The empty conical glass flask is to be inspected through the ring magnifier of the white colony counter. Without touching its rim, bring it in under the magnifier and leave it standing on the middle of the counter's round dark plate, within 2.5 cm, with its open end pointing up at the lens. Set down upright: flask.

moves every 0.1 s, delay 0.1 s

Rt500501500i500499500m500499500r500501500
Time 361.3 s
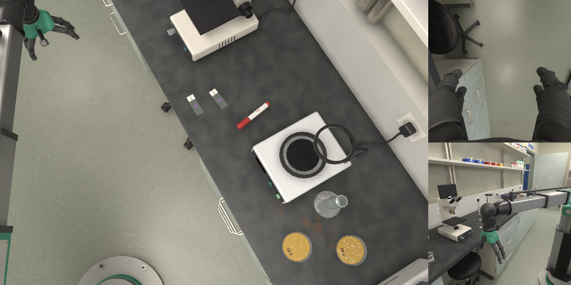C576 R370766401500600500412500452126t518426647i518574647m482574647r482426647e370704376

R505500496501501501500t500509500i500491500m500491500r500509500
R513500491502502501500t500512500i500488500m500488500r500512500
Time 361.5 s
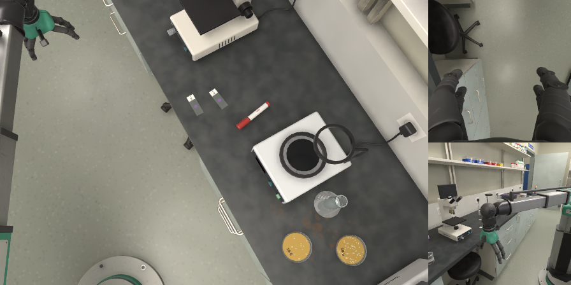C576 R371766401500600501412500452126t518429647i518571647m482571647r482429647e371704375

R523500484504503502500t500511500i500489500m500489500r500511500
R531499478506505503500t500508499i500490499m500490499r500510499
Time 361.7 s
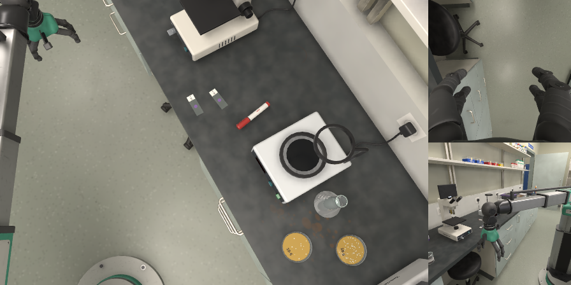C576 R375766397498600503411500454108t518438647i518562647m482562647r482438647e375704370

R539498472507506503500t500506500i500489500m500489500r500511500
R543498469507507503500t500505500i500491500m500491500r500509500
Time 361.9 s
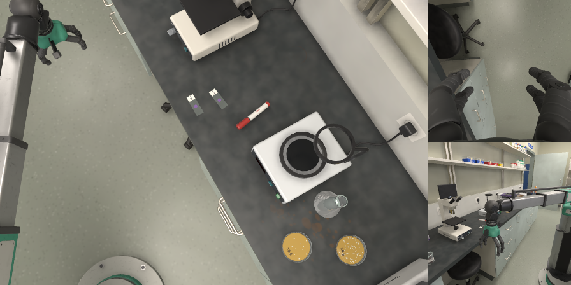C576 R383765392496600509409500459098t518442647i518556647m482556647r482444647e384704361

R545498468508507504500t500506500i500495500m500495500r500505500
R545497467509507504500t500501500i500499500m500499500r500501500
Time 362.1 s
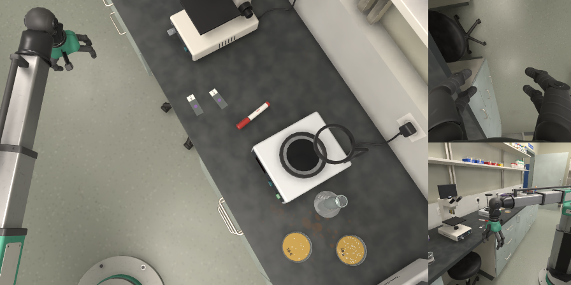C576 R393765385494599515407500464090t518445647i518552647m482552647r482448647e394704350

R545497467508508503500t500508501i500483500m500483500r500517500
R545496468508508502500t500501500i500499500m500499500r500501500
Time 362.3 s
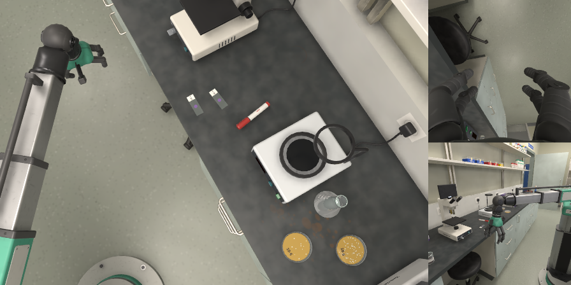C576 R403764377492597522405499469086t518447647i518549647m482549647r482451647e403704339

R545495468509507502500t500506500i500492500m500492500r500508500
R545494468509507502500t500500499i500507499m500507499r500493499
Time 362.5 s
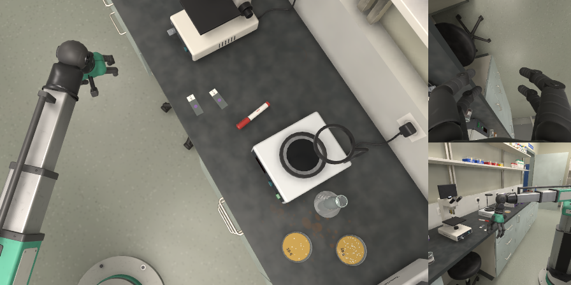C576 R413763370492595529403500474079t518450647i518545647m482545647r482455647e411704328

R545494468508507502500
R545494468508507501500
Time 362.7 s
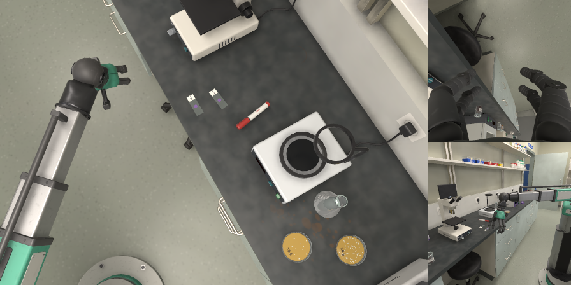C576 R423761363492593535402500480081t518450647i518547647m482547647r482453647e419704318

R544493468509507501500i500503500m500503500r500497500
R544492468509507501500
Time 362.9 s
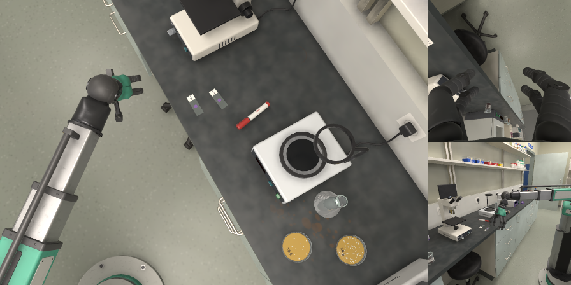C576 R432760356494590542401500485083t518450646i518550646m482550646r482450646e427704307

R544492468508507501500
R544491468508508501500
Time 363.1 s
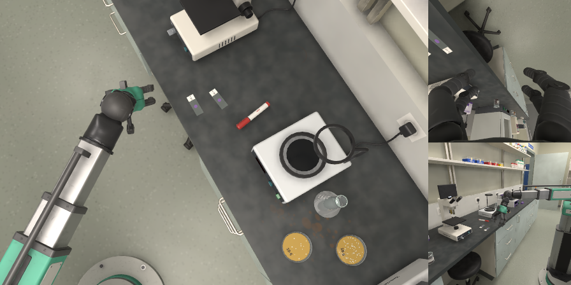C576 R442758349495587548400500490084t518450646i518550646m482550646r482450646e434704297

R544491469509508500500
R544490469509507500500
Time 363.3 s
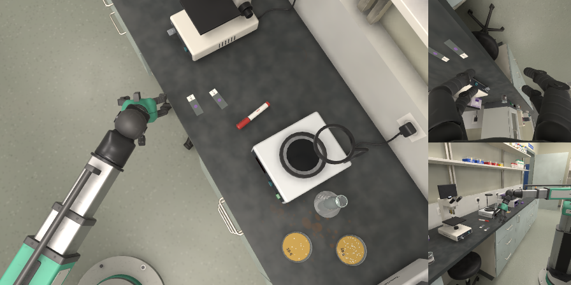C576 R452756342498584554400500496084t518450646i518550646m482550646r482450646e440704287

R543490468509507500500
R543489468508507500500
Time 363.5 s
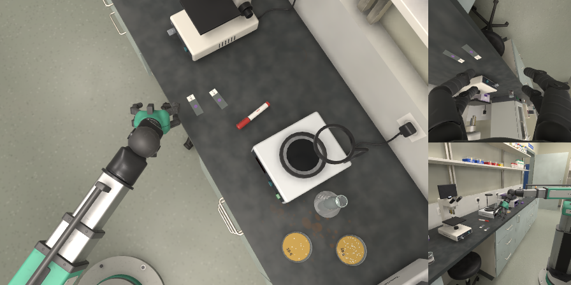C576 R461753335501580560400500501084t518450646i518550646m482550646r482450646e446704278

R543489469509507499500
R544489470509508499500
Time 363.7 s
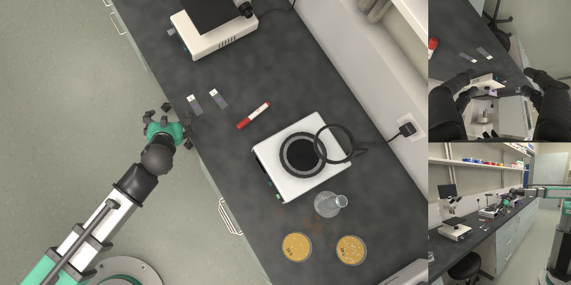C576 R471751328504576565400500507084t518450646i518550646m482550646r482450646e452704269

R543489469508508499500
R543488469509507499500
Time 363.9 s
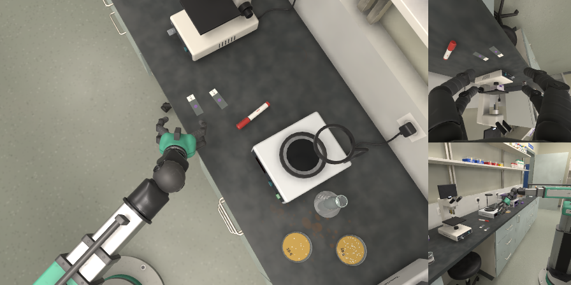C576 R481748321509572569401500513084t518450646i518550646m482550646r482450646e458704261

R543487469509507498500
R543487469509507498500
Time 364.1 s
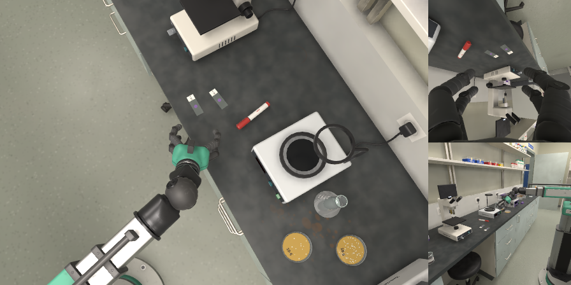C576 R490745314513567573402500518084t518450646i518550646m482550646r482450646e463704253

R542487470508507498500
R543486470508508498500
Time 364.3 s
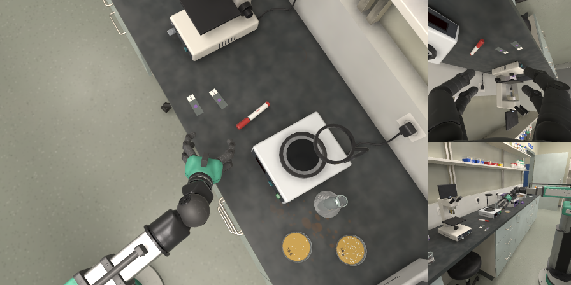C576 R500742307518562577403500523084t518450646i518550646m482550646r482450646e469704245

R543486470508508498500
R543485469508507497500
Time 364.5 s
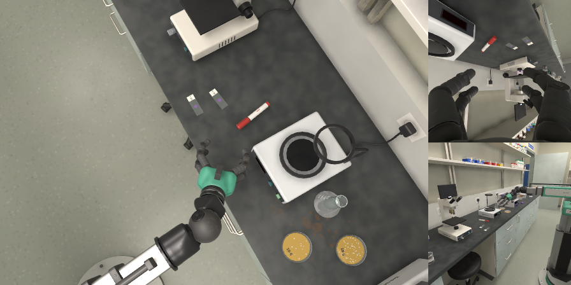C576 R509739300523556579404500528084t518450646i518550646m482550646r482450646e474704238

R542485470508507497500
R542485470508507497500
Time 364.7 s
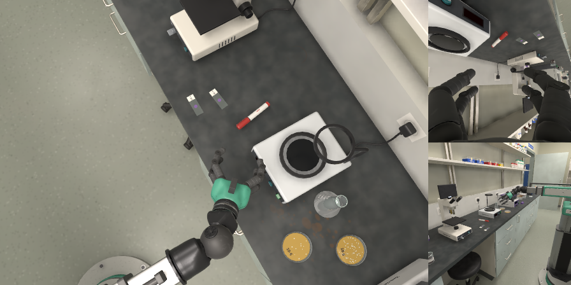C576 R519735293528551581406500533084t518450646i518550646m482550646r482450646e479704232

R542484470508507497500
R542484470508508497500
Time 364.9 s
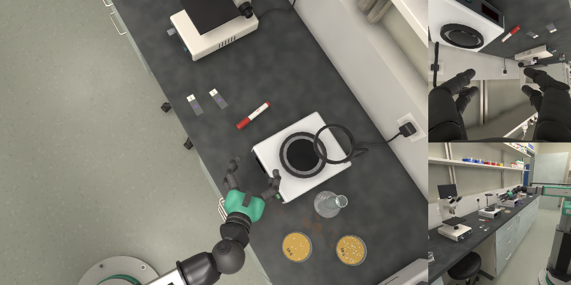C576 R528732287534545583407500538084t518450646i518550646m482550646r482450646e485704225

R542484470508508496500
R542483470508507496500
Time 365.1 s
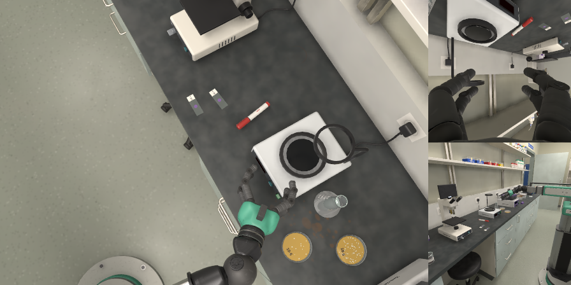C576 R538728280540539583410500543084t518450646i518550646m482550646r482450646e490704220

R542483471508507496500
R542484471508507496500
